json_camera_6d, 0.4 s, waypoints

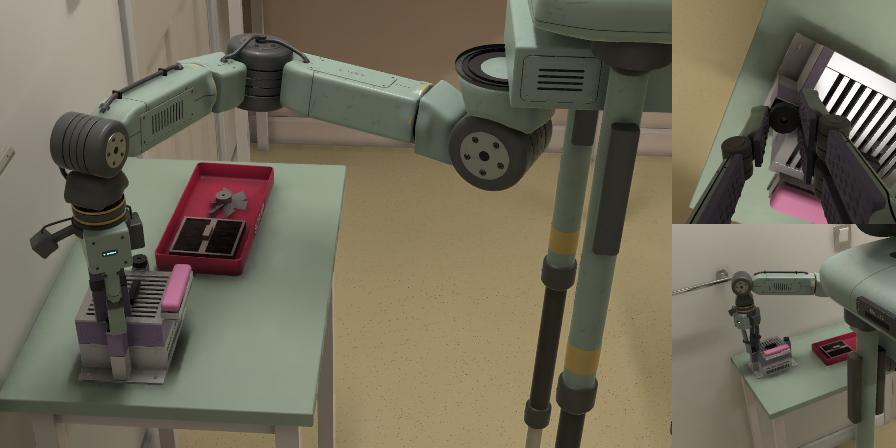R -283 114 1389, 1 84 54, -35 -51 79, 22. Base. Camera 1690, 0 -84 -54
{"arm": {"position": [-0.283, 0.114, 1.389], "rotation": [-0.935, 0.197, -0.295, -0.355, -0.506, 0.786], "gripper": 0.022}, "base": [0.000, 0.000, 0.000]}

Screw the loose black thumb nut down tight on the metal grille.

{"arm": {"position": [-0.282, 0.115, 1.390], "rotation": [-0.931, 0.202, -0.305, -0.366, -0.505, 0.782], "gripper": 0.000}, "base": [0.000, 0.000, 0.000]}
